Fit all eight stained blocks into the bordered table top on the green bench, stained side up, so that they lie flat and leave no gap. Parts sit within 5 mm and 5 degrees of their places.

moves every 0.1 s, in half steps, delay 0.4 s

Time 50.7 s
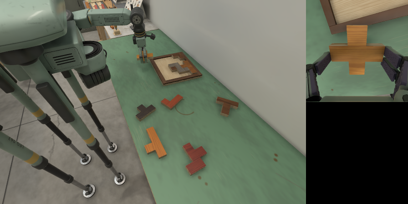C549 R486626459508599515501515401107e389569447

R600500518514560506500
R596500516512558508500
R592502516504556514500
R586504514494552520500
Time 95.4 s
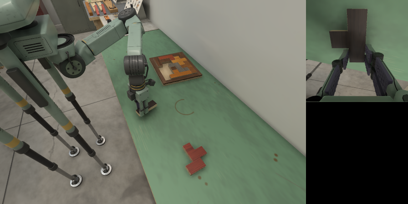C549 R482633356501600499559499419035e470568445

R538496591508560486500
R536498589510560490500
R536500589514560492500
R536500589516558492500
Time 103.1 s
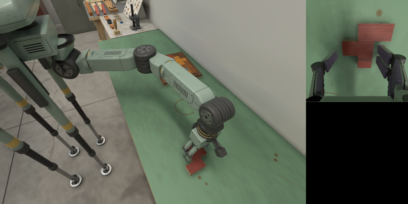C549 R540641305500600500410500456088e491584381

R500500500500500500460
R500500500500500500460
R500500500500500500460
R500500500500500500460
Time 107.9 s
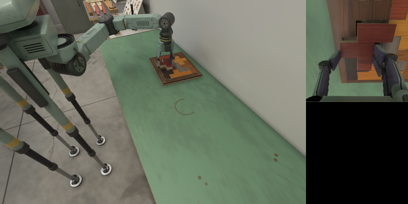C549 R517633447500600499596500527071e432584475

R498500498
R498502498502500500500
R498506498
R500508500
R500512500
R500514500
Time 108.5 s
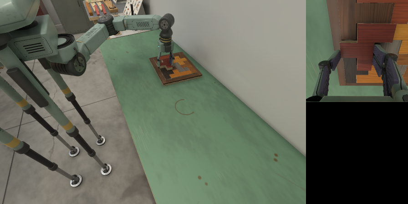C549 R517634447500600499596500529071e432584476

R500514500
R500512500
hold
hold
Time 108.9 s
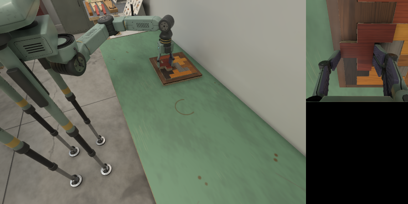C549 R517635447500600500596500529071e432585476

hold
R500500500500500500510
R500500500500500500507
hold
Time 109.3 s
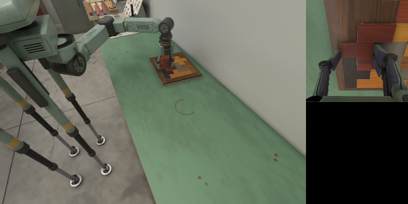C549 R517638447500600500596500529071e432586476

hold
hold
hold
R500496500
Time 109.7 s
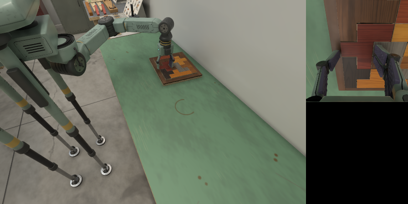C549 R517638447500600500596500529078e432586476

R500492500
R500486500
R500484500
R500486500
R500490500500500500460
R506494494500500500460
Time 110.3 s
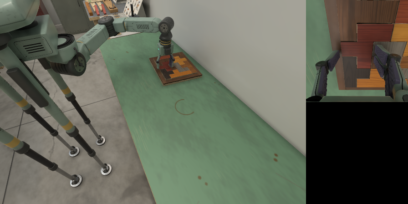C549 R517637447500600500596500529078e432586476

R514496490500500502460
R522498482500500502460
R526500479500500500460
R522502482500500500460
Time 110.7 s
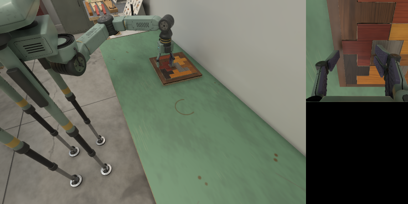C549 R517634447500600500596500529078e432584476

R518500486500500500467
R510500492
hold
R500502500
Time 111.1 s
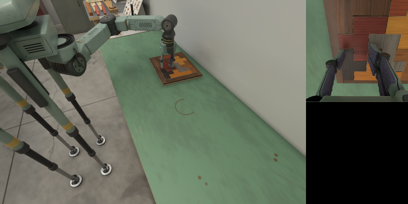C549 R521634444499600500596501529048e436584474

R500504500
R500508500
R500510500
R500512500
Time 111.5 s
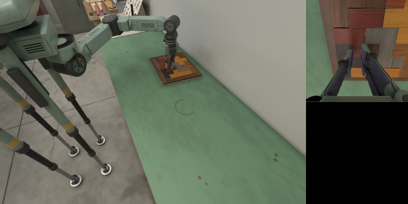C549 R523634442499600500596501529015e439583472

R500512500
R500510502
R500508502
R500506500
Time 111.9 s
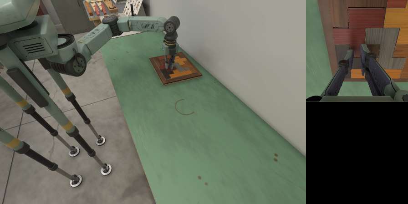C549 R523635442499600500596501529015e439584473

hold
R500500498
R500494498
R500484500
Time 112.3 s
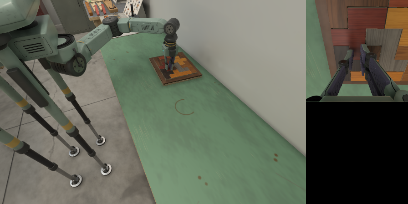C549 R523637442499600500596501529015e439585473

R500476500
R500474500
R500474500
R500480500
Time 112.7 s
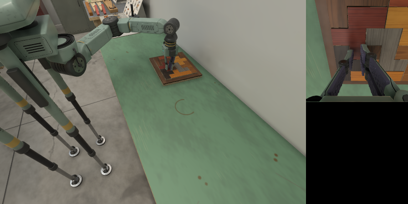C549 R523637442499600500596501529015e439585473

R500486500
hold
hold
hold
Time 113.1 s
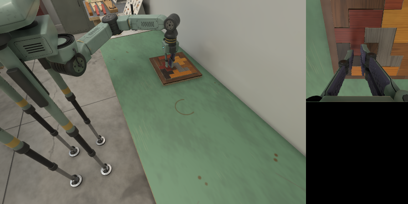C549 R523631442500600500596500529015e439582472

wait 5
R500482502
R500464500500500498540
R494440498502500494540
R484424492504500488540e478470504
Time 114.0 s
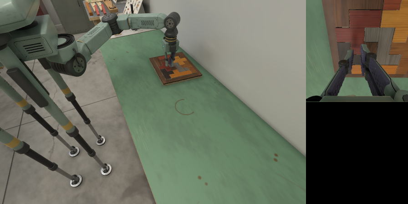C549 R523630442499600500596501529015e439581472

R470408489509500476540e450464513
R458404483515500466540e428460518
R458410483515500468540
R466420485511500472540
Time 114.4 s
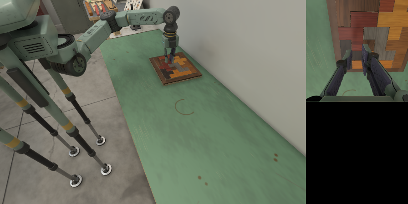C549 R523622442502600501596498529026e438578472

R480440490506500484540
R490458496502500492540
R498478498500500498540
R500492500500500500538
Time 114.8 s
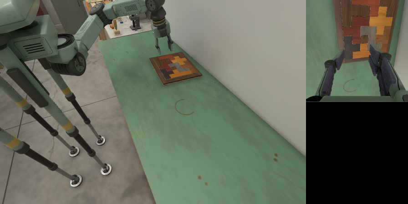C549 R515603439524597511593474527061e426570475

hold
hold
hold
hold
